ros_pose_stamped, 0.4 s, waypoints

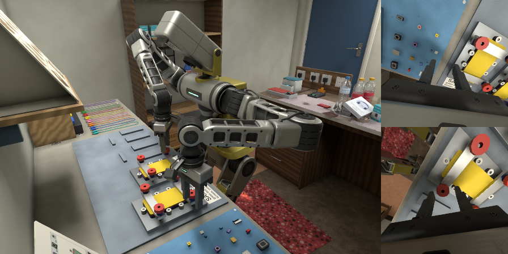R 277 28 942, 0 0 -100, 67 74 0, 47. L 373 385 966, 1 0 -100, 17 -99 0, 41. Base. Camera 648 832 1425, -48 -77 -42, -84 54 -3
right_pose: {position: {x: 0.2774, y: 0.0283, z: 0.9417}, orientation: {x: 0.362, y: 0.932, z: -0.001, w: 0.001}}
right_gripper: {position: 0.0470}
left_pose: {position: {x: 0.3734, y: 0.3851, z: 0.9655}, orientation: {x: -0.996, y: -0.085, z: -0.003, w: 0.001}}
left_gripper: {position: 0.0409}
base: {forward: 0.0000, left: 0.0000, turn_left: 0.000}

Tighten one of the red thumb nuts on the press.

right_pose: {position: {x: 0.3753, y: 0.1215, z: 0.9518}, orientation: {x: 0.127, y: 0.992, z: 0.000, w: -0.001}}
left_pose: {position: {x: 0.3736, y: 0.3852, z: 0.9653}, orientation: {x: -0.996, y: -0.085, z: -0.003, w: 0.001}}
base: {forward: -0.0001, left: 0.0000, turn_left: 0.000}
